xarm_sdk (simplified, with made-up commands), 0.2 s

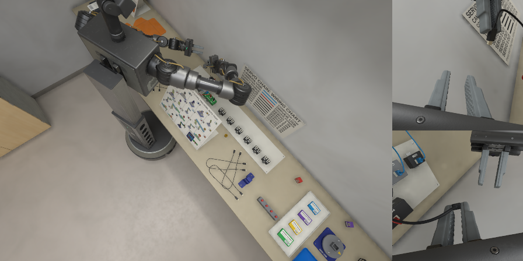R 481 -301 1093, 42 61 -67, 36 56 74, 12. L 540 -198 1084, 36 -93 0, -49 -19 -85, 24. Base. Camera -386 -664 2284, 30 13 -94, 55 -84 6
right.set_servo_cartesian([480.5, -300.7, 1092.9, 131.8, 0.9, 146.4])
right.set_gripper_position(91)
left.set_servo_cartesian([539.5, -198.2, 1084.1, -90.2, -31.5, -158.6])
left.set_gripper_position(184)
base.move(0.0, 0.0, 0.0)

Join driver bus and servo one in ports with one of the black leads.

right.set_servo_cartesian([464.5, -320.2, 1086.0, 138.7, 5.3, 153.0])
right.set_gripper_position(0)
left.set_servo_cartesian([537.4, -194.3, 1085.1, -90.1, -31.5, -158.7])
